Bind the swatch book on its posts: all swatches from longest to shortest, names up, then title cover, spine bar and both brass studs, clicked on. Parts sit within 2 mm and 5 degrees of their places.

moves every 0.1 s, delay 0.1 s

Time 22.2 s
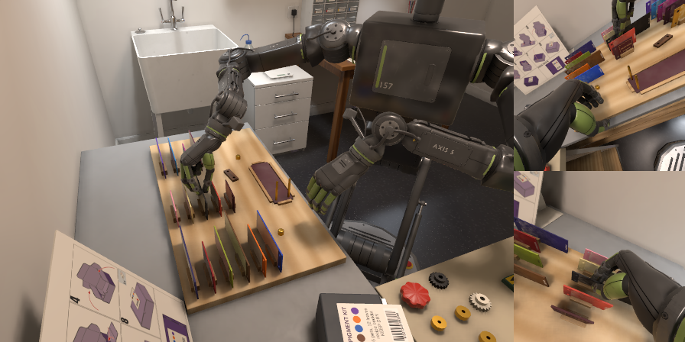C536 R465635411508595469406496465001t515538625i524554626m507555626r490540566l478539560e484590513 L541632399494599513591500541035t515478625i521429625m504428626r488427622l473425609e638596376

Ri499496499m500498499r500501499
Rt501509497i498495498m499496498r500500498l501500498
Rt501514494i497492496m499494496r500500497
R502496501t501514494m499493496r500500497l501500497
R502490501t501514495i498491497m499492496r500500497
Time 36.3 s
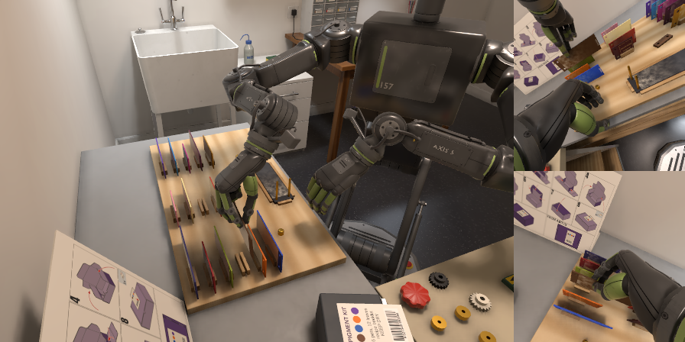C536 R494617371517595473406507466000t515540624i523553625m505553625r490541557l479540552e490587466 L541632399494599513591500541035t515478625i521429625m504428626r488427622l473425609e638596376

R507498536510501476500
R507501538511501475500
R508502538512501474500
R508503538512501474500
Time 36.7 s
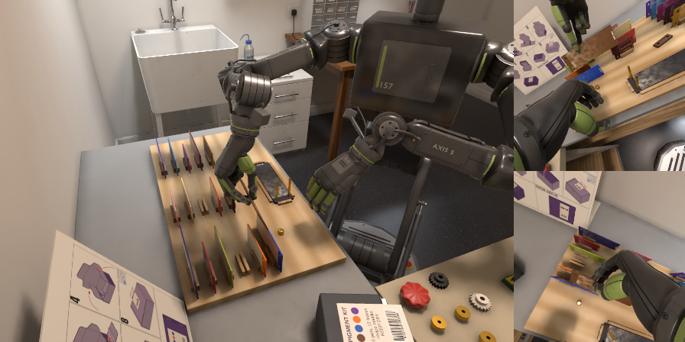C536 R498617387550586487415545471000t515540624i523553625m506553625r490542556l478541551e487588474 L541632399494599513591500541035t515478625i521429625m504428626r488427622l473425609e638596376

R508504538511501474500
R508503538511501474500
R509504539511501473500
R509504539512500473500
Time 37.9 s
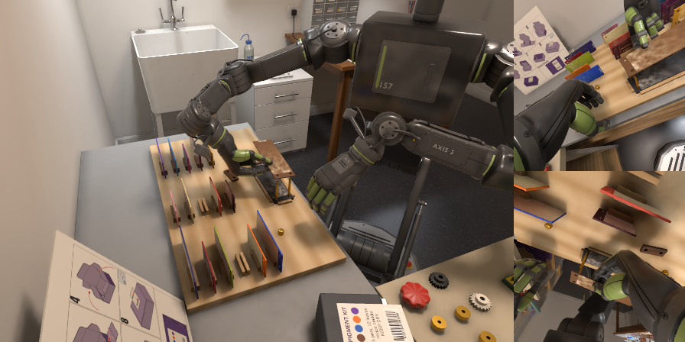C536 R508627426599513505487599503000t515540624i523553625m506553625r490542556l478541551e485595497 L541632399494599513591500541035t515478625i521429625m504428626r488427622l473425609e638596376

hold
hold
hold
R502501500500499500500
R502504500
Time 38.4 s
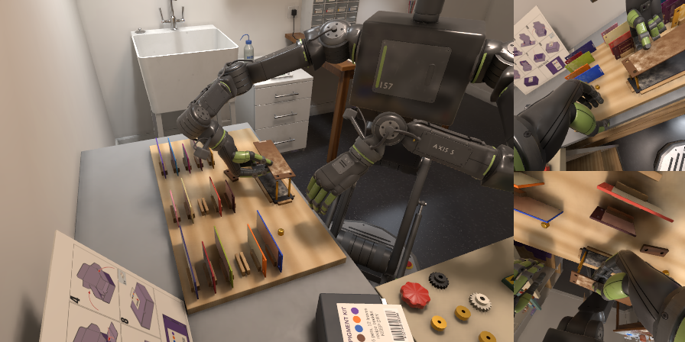C536 R508628426599513506487599504000t515540624i523553625m506553625r490542556l478541551e485596497 L541632399494599513591500541035t515478625i521429625m504428626r488427622l473425609e638596376

R501506500
R501507500501499500500t501512496m500492496
R501507500
R502505500502500501500
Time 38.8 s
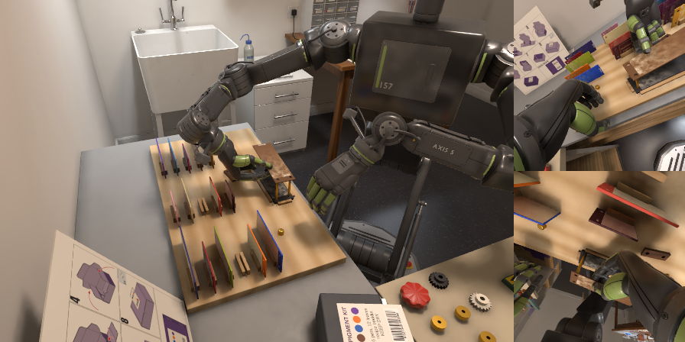C536 R508631426599512507487599505000t515539624i523553625m507553625r490542556l478541551e485597496 L541632399494599513591500541035t515478625i521429625m504428626r488427622l473425609e638596376

R502502501504501503500
R501499500505500504500
hold
R502499500501500501500
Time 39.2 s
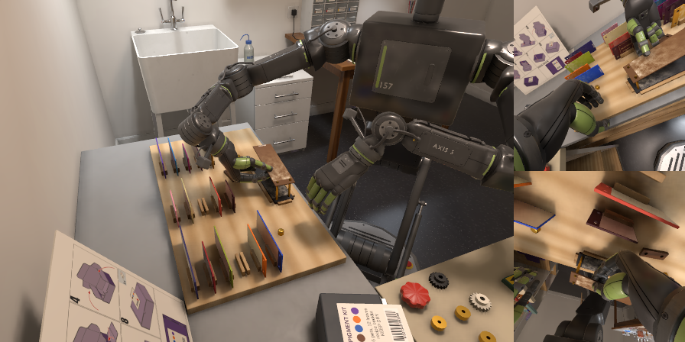C536 R508632426598516508484598510000t515539624i523552625m507553625r490542556l478541551e485597495 L541632399494599513591500541035t515478625i521429625m504428626r488427622l473425609e638596376

R502499501
hold
hold
R501501501501500500500
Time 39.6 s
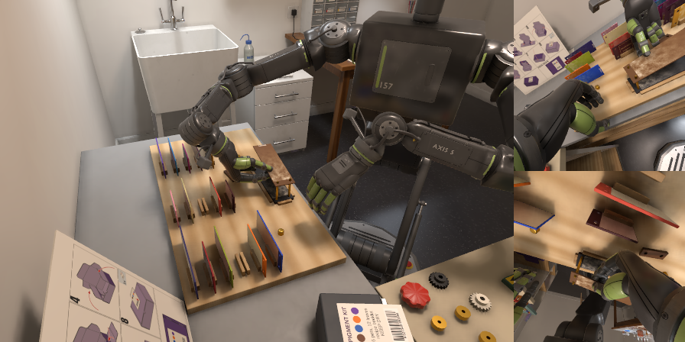C536 R508632426598516507483598510000t515539624i523552625m507553625r490542556l478541551e485597495 L541632399494599513591500541035t515478625i521429625m504428626r488427622l473425609e638596376

R501504501
R502508501502501501500
R502511501503501501500
R501509501503501501500
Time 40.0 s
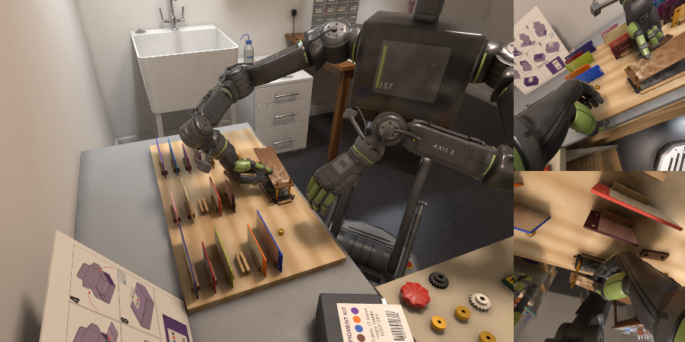C536 R508636426598516507483598513000t515539624i523552625m507553625r490542556l478541551e486598494 L541632399494599513591500541035t515478625i521429625m504428626r488427622l473425609e638596376

R501506501502501501500
R501503501
hold
hold
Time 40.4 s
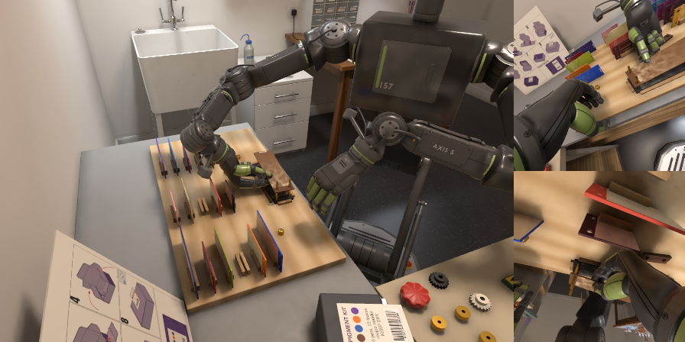C536 R508638427598517506483597515000t515539624i523552625m507553625r490542556l478541551e486598494 L541632399494599513591500541035t515478625i521429625m504428626r488427622l473425609e638596376

hold
Rt500507498i499497499m499496498
Rt501500500i500499500m500499500
Rt500498500i500502500m500502500
Rt500496500i500504500m500504500
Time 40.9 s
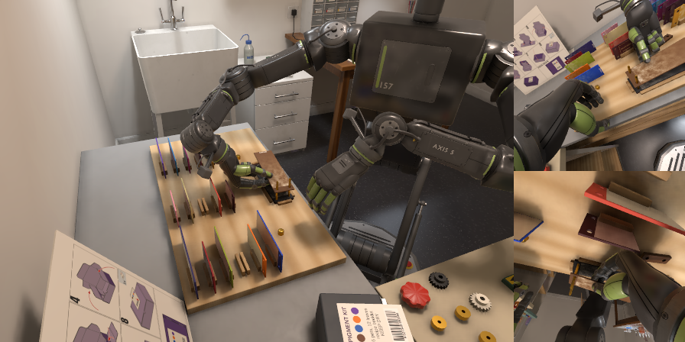C536 R508638427598517506482597515001t515537624i523553625m507554626r490542556l478541551e486598494 L541632399494599513591500541035t515478625i521429625m504428626r488427622l473425609e638596376

Rt500494500i500508500m500508499r500499502l500499501
Rm500507499r500497503l501498505
Rt500498500m500504499r500498506l500499504
Rm499500500r500499504l500499503
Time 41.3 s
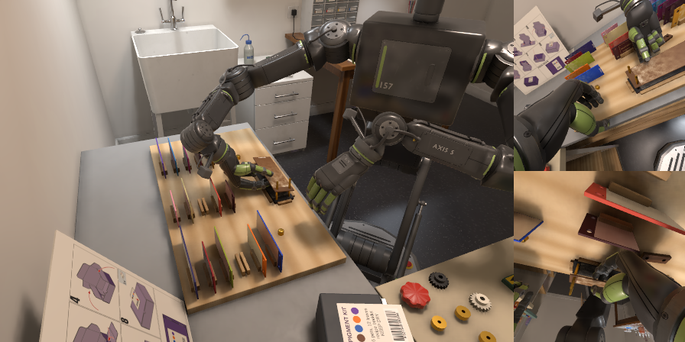C536 R508638427598517506482597515014t515532624i523560625m507561625r490540559l478540554e486598494 L541632399494599513591500541035t515478625i521429625m504428626r488427622l473425609e638596376

Rr500500503l500500502
Rr500500502
R500499502r500500502l501500502
R499499504r500500502
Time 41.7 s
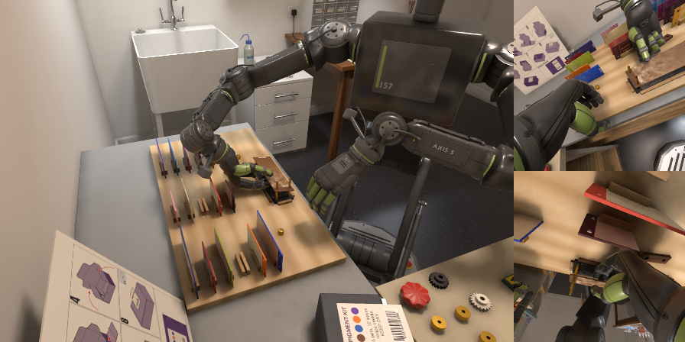C536 R508638427598517506482597515013t515533624i523561625m506561625r490540563l478539556e486598494 L541632399494599513591500541035t515478625i521429625m504428626r488427622l473425609e638596376

R496498508500500502500r500500502l500500502
R492498512499500503500m501500500r500500502l500500502
R487497515498500505500
R484495515497500509500r500500501
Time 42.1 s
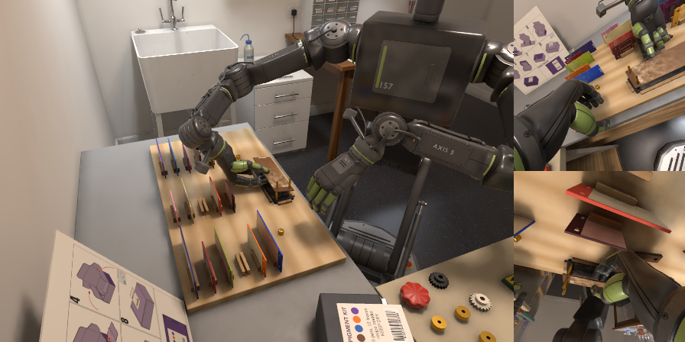C536 R504638431598521506478597514013t515533624i523561625m507561625r490540565l479539559e485596499 L541632399494599513591500541035t515478625i521429625m504428626r488427622l473425609e638596376

R484490512495500514500l500500501
R485484507492500519500
R486479503491499523500
R487476503490499525500
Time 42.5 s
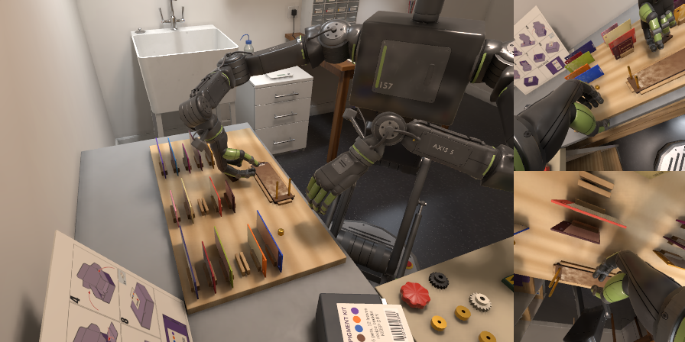C536 R496633435589546503454588504013t515533624i523561625m507561625r490540566l478539560e483589508 L541632399494599513591500541035t515478625i521429625m504428626r488427622l473425609e638596376

R485477507489499526500
R479482515488498526500
R473488522488496525500
R469491528488495524500
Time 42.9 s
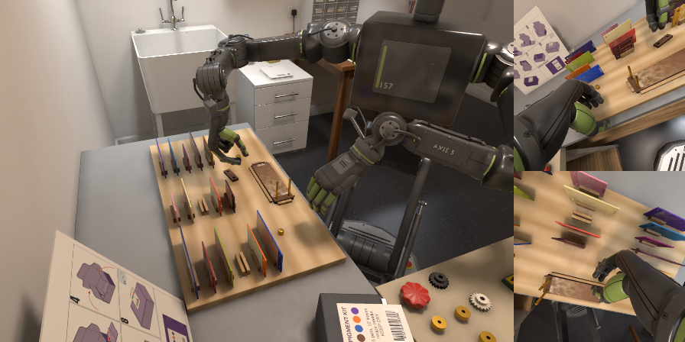C536 R486627440565576494424564488013t515533624i523561625m507561625r490540566l478539560e483578523 L541632399494599513591500541035t515478625i521429625m504428626r488427622l473425609e638597376

R467492530488495524500
R466493531487495525500
R467495531487495524500e526454542
R467496530488495524500
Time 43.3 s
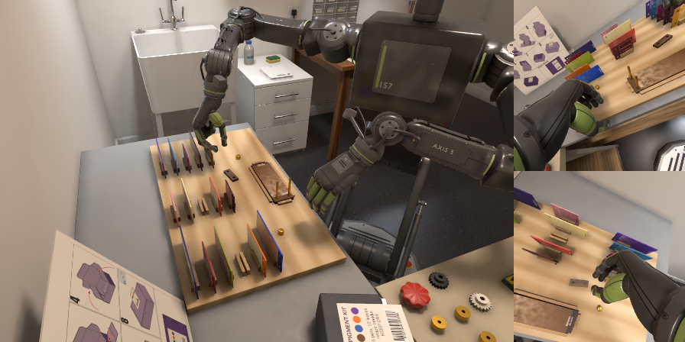C536 R469625452534592483408529473013t515533624i523561625m507561625r490540566l478539560e492559542 L541632399494599513591500541035t515478625i521429625m504428626r488427622l473425609e638597376

R469499527489495522500
R474506524491496518500
R481510518493498513500
R488509512495499508500
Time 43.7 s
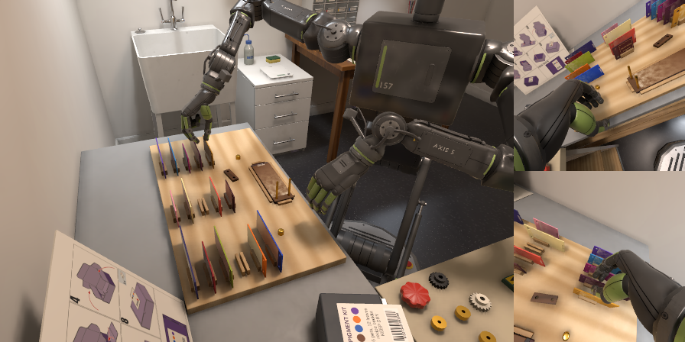C536 R457628462510595471406500465013t515533624i523561625m507561625r490540566l478539560e500550550 L541632399494599513591500541035t515478625i521429625m504428626r488427622l473425609e638597376

R494505506
R498502502
hold
hold
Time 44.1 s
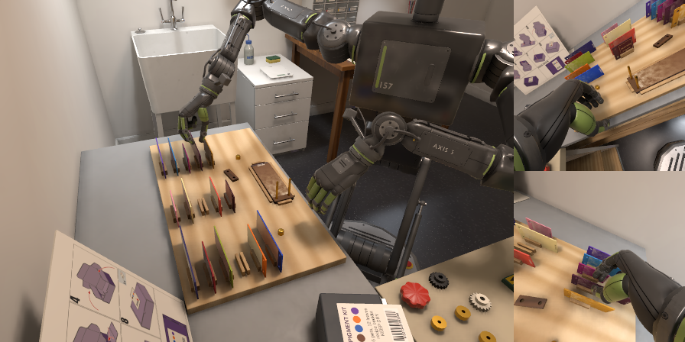C536 R455630463508595469406496465013t515533624i523561625m507561625r490540566l478539560e500550551 L541632399494599513591500541035t515478625i521429625m504428626r488427622l473425609e638597376

hold
R501504501500499501500
R500510501499499501500
R500513501
R501511500
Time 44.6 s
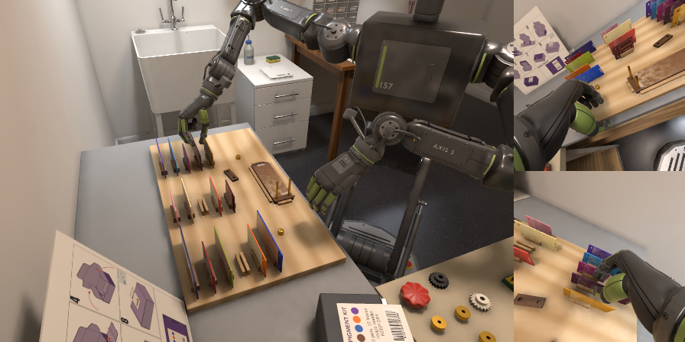C536 R454633464507595469407495464013t515533624i523561625m507561625r490540566l478539560e499552550 L541632399494599513591500541035t515478625i521429625m504428626r488427622l473425609e638597376

R502506500
hold
hold
Rt500505500i500496500m499495500
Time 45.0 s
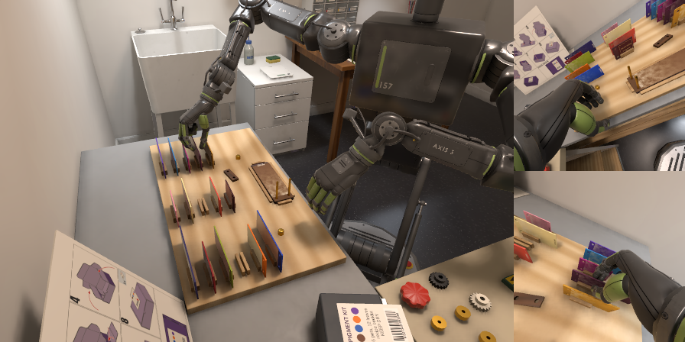C536 R454636464507595469407495464013t515533624i523561625m507561625r490540566l478539560e499553550 L541632399494599513591500541035t515478625i521429625m504428626r488427622l473425609e638597376

hold
Ri500495500m500495500
Rt500504500i500495500m500495500
Rt500504500i500495500m500495500
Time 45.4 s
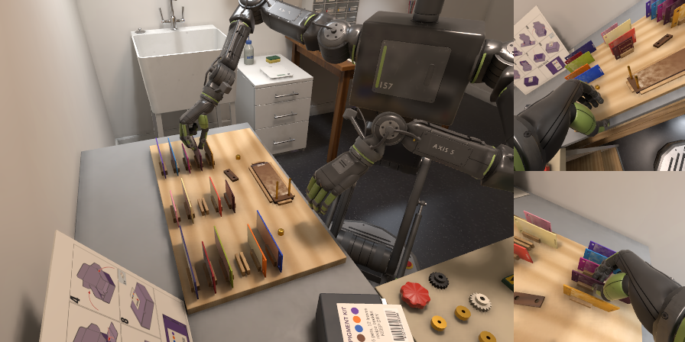C536 R454636464507595469407495464004t515538624i524556625m506556625r490540566l478539560e499553550 L541632399494599513591500541035t515478625i521429625m504428626r488427622l473425609e638597376

Rt500504500i500495500m500499500
Rt501502499i500498499m500498499
R501499500t501508497i499496498m500496497r500501499l501500499
Rt502513495i498494497m499493496r500500497l501500497
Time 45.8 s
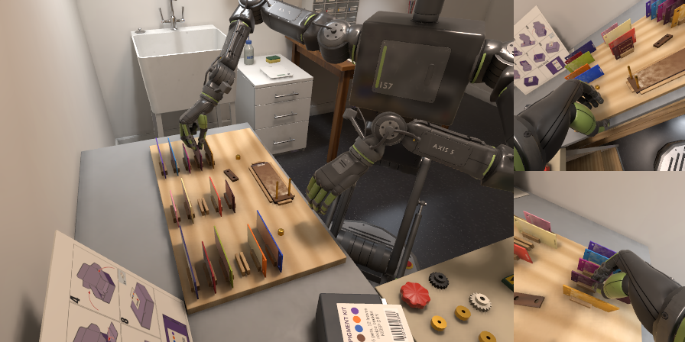C536 R454635464507595469407495464000t515539625i524554626m506555626r490540566l478539560e499553550 L541632399494599513591500541035t515478625i521429625m504428626r488427622l473425609e638597376

Rt501514495i498493497m499493496
Rm499493497r500500497l501500497
Rr500500497l501500498
Rl500500498
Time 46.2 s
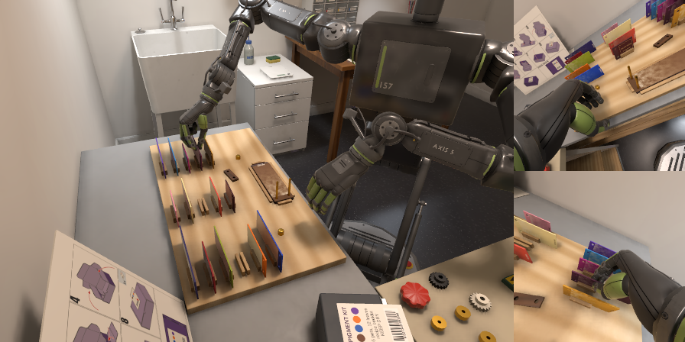C536 R454636463507595469407495464000t515540624i524553625m506554625r490540562l479539556e499553550 L541632399494599513591500541035t515478625i521429625m504428626r488427622l473425609e638597376

Rr500500497l500500498
R501497501
R502493501r500501497l500501498
R502486501
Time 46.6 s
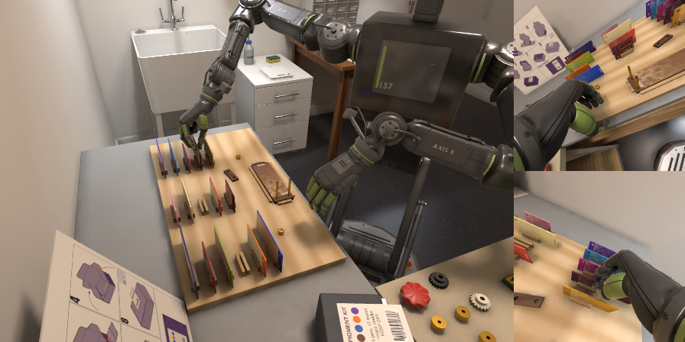C536 R454635464507595469407495464000t515540624i524553625m506553625r491540559l479539554e499553550 L541632399494599513591500541035t515478625i521429625m504428626r488427622l473425609e638597376

R502473500
R502462500500500499500r499501498l500501498
R507461496502500495500
R513468490505500490500
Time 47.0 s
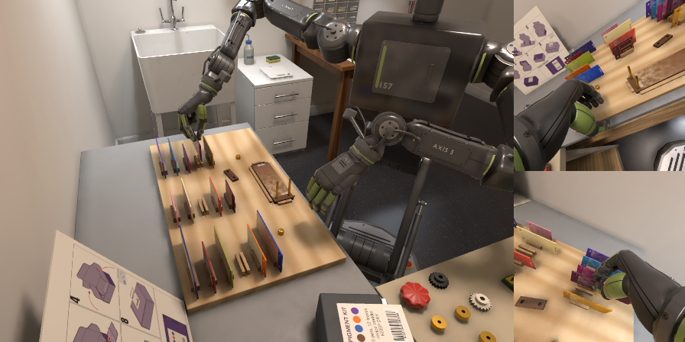C536 R455623464508595469407497465000t515540624i524553625m506553625r490541557l479541552e502545551 L541632399494599513591500541035t515478625i521429625m504428626r488427622l473425609e638597376

R521482483508500484500r500502499l500501499e489504489
R528495477510501478500
R532501474510501475500
R532502474511501474500
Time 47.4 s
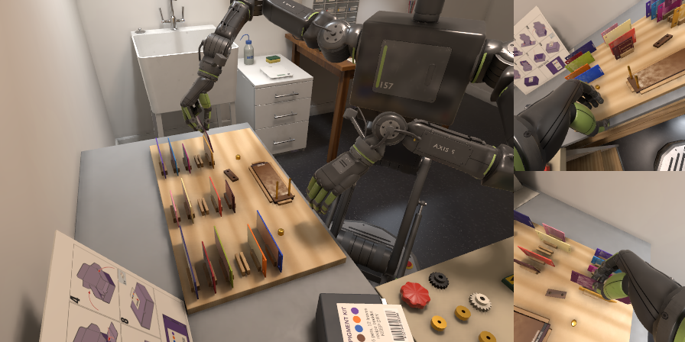C536 R465617456533592480409525467000t515540624i524553625m506553625r490543556l478542551e495552544 L541632399494599513591500541035t515478625i521429625m504428626r488427622l473425609e638597376

R532501474511501474500
R533502475511501474500
R533502476511501475500
R533503476512501475500
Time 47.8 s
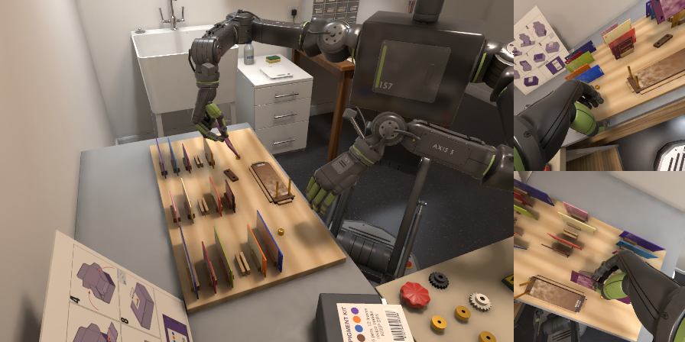C536 R480618446566575493426563475000t514540624i524553625m506553625r490543556l478542551e485576528 L541632399494599513591500541035t515478625i521429625m504428626r488427622l473425609e638597376

R533503475512501475500
R534504475511500475500
R533506477511500476500e500523460
R531509479511501477500e501515466
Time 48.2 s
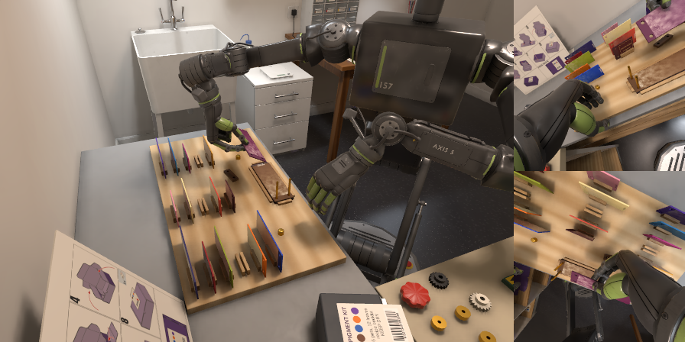C536 R495619435589546503455588488000t514540624i524553625m506553625r490543556l478542551e483591508 L541632399494599513591500541035t515478625i521429625m504428626r488427622l473425609e638597376

R527515481509501479500e502511473
R523520485507501483500e503511478
R517518489505501488500e503509485
R511513493503501492500
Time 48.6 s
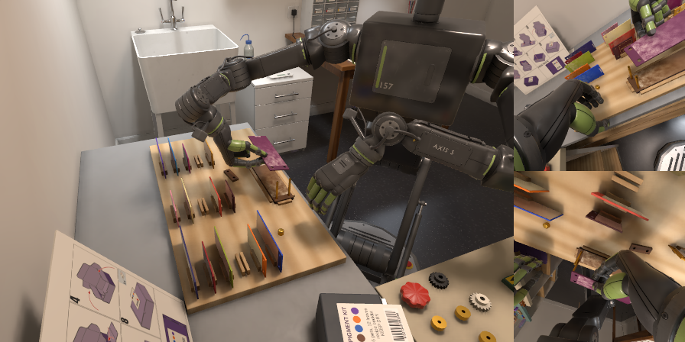C536 R506625428598518506482598501000t514540624i524553625m506553625r490543556l478542551e484595499 L541632399494599513591500541035t515478625i521429625m504428626r488427622l473425609e638597376

R506506497
hold
hold
hold
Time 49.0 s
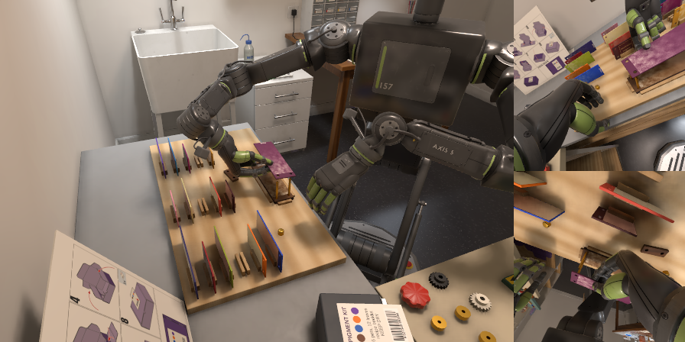C536 R508627426599513506487599503000t514540624i524553625m506553625r490543556l478542551e485596497 L541632399494599513591500541035t515478625i521429625m504428626r488427622l473425609e638597376

R501502501502500499500
R501506501503500497500
R501508500502500497500
R501508500502500498500
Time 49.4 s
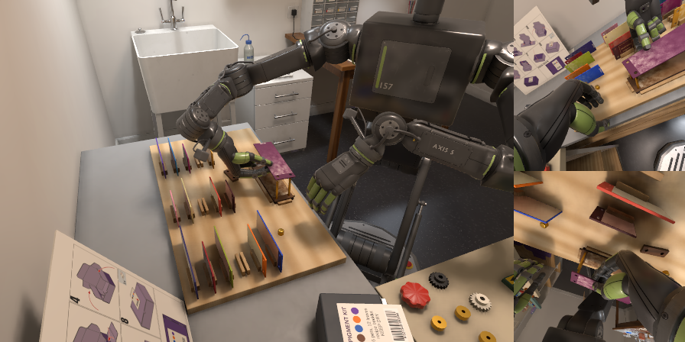C536 R508629426599510506490599506000t514540624i524553625m506553625r490543556l478542551e485598496 L541632399494599513591500541035t515478625i521429625m504428626r488427622l473425609e638597376

R501507501
R502505501502501501500
R502502500504501503500
R501500500505500504500
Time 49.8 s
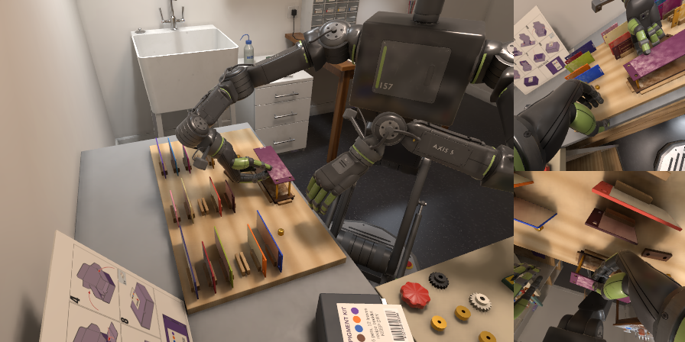C536 R508632426599510506490599509000t514540624i524553625m506554625r490543556l478542551e486598495 L541632399494599513591500541035t515478625i521429625m504428626r488427622l473425609e638597376

hold
hold
hold
R502503501502500502500
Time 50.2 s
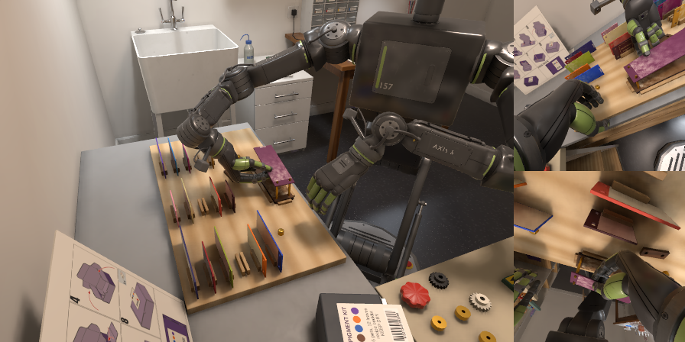C536 R508633426599512506487598512000t514540624i524553625m506554625r490543556l478542551e486598494 L541632399494599513591500541035t515478625i521429625m504428626r488427622l473425609e638597376

R503508501503500503500
R503511501503501503500
R502510501503501502500
R502506501
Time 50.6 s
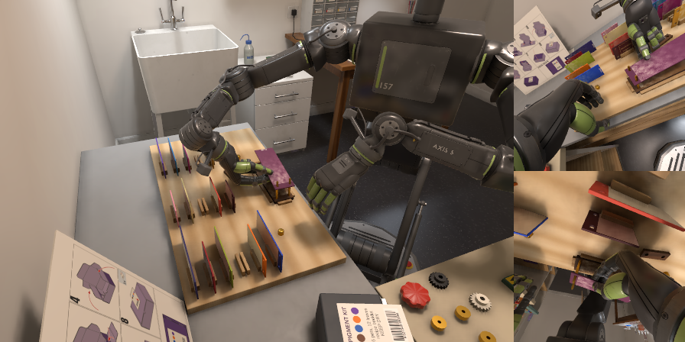C536 R508637426599515506484597516000t514540624i524552625m506554626r490543556l478542551e486599494 L541632399494599513591500541035t515478625i521429625m504428626r488427622l473425609e638597376

hold
R501499500500500501500
hold
hold
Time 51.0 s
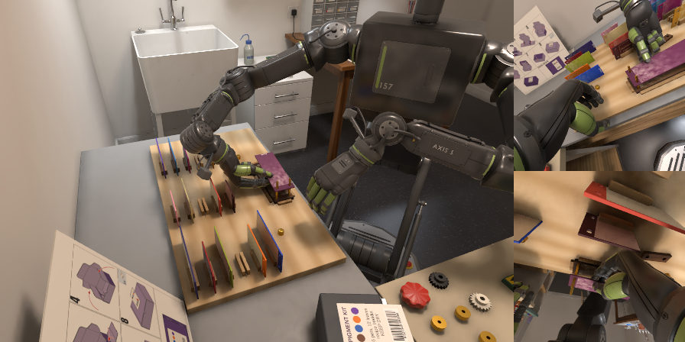C536 R508638426598516506483597517000t514540624i524552625m506554626r490543556l478542551e486599494 L541632399494599513591500541035t515478625i521429625m504428626r488427622l473425609e638597376

Rt502510496i499496498m500494497
Rt500503499i500499500m500498499
Rt500499500i500501500m500501500
Rt500497500i500503500m500503500
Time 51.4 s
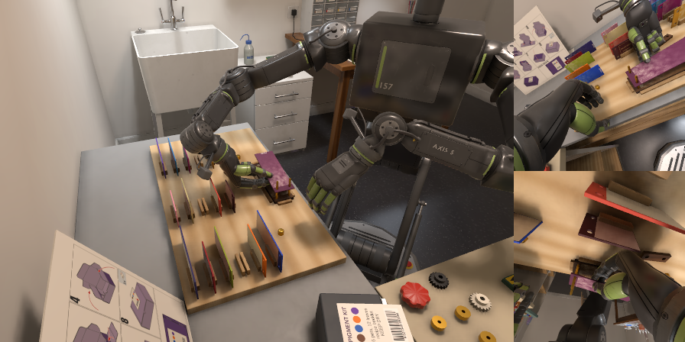C536 R508638426598516506483597517000t514539624i524553625m506555626r490543556l478542551e486599494 L541632399494599513591500541035t515478625i521429625m504428626r488427622l473425609e638597376

Rt500495500i500505500m500505500
Rt501494500i500506500m500506499r500498504l500498504
Rl500499503
Rt501498500i500503500m500501499r500498507l501498506
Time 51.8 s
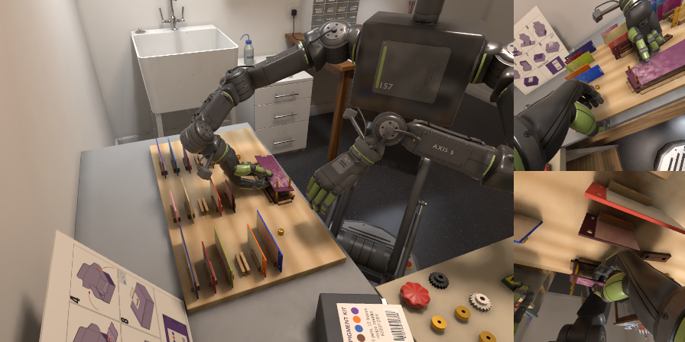C536 R508638426598516506483597517011t514534624i524559625m506561625r490542558l478541552e486599494 L541632399494599513591500541035t515478625i521429625m504428626r488427622l473425609e638597376

Rm500499500l500499503
Rr500500504l500500503
R501499501r500500502l500500502
R500499503r500500502
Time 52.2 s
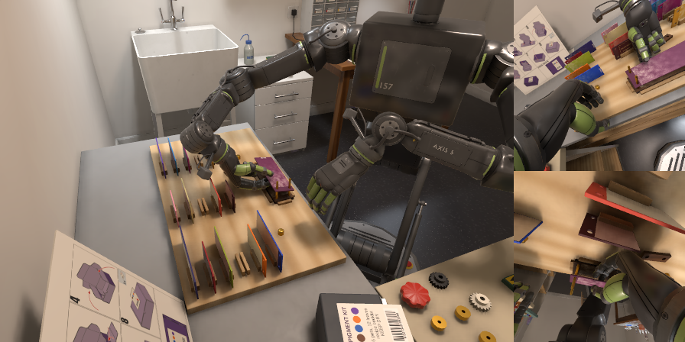C536 R508638426598516506483597517013t515533624i524561625m506561625r490541563l478540557e486599494 L541632399494599513591500541035t515478625i521429625m504428626r488427622l473425609e638597376

R498499505r500500502
R494498509499500502500l501500501
R491498512499500504500
R487496515498500506500
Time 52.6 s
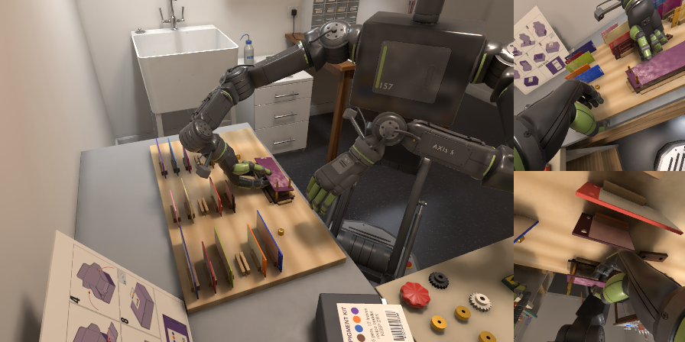C536 R506638429598518506481597516013t515533624i524561625m506561625r490541566l479540558e485598497 L541632399494599513591500541035t515478625i521429625m504428626r488427622l473425609e638597376

R485494515496500509500l500499501
R484489511494500514500
R485484506493500519500
R488479500492500523500
